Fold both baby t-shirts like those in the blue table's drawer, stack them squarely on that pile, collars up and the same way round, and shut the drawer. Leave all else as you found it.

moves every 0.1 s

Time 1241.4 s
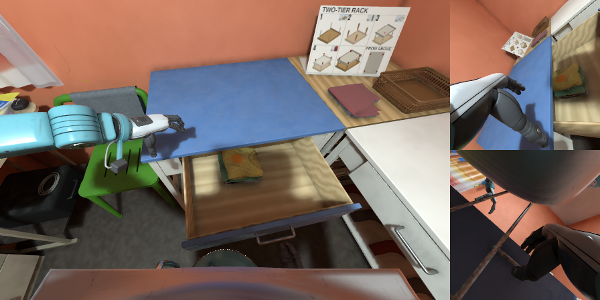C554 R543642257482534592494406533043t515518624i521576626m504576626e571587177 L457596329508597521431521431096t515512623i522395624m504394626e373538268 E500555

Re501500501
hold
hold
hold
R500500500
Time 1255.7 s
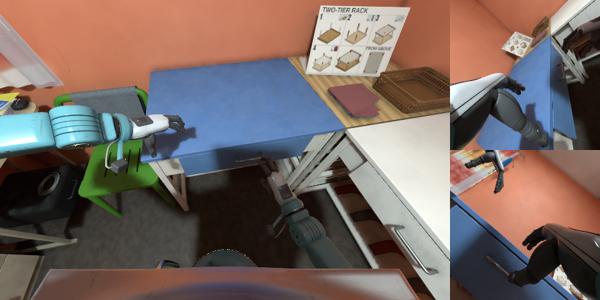C554 R533628319470558575478419554067t515506624i521588626m504588625e583603207 L457596329508597521431521431096t515512623i522395624m504394626e373538268 E500555

R505475495488490493500t500485500i500515500m500516500
R505475495488491493500t500486499i500512499m500514500
R504476496488491493500i500507499
R504476496487490493500i500503499e532487521
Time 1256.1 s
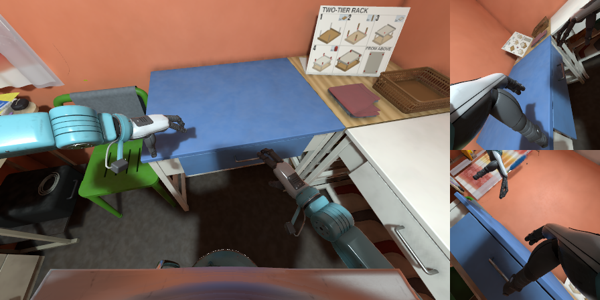C554 R535618316467574559462432563096t515489623i521605624m504606626e596598210 L457596329508597521431521431096t515512623i522395624m504394626e373538268 E500555

R504476496487490493500e533485526
R504478495488491493500e531484528
R503486496492494496500e520488519
Re508495508
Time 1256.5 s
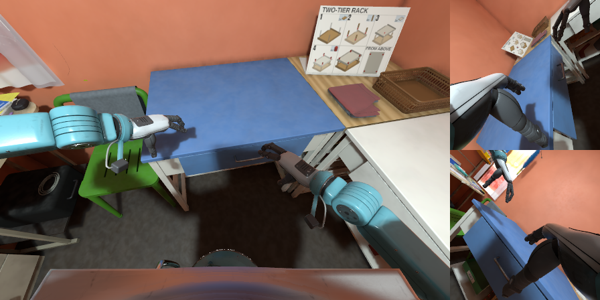C554 R537610313468585543449447568096t515488623i521604625m504606626e608592220 L457597329508597521431521431096t515512623i522395624m504394626e373538268 E500555

hold
hold
hold
hold
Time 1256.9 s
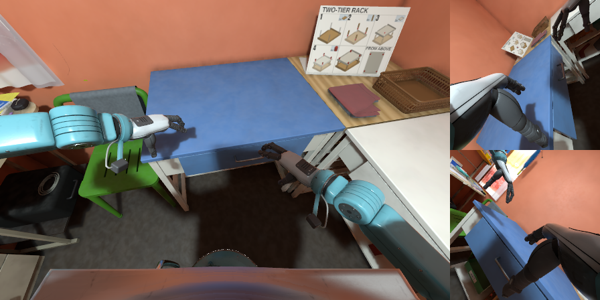C554 R537610313468585542449447568096t515488623i521604625m504606626e608592220 L457596328508597521430521431096t515512623i522395624m504394626e373538268 E500555

hold
hold
hold
hold
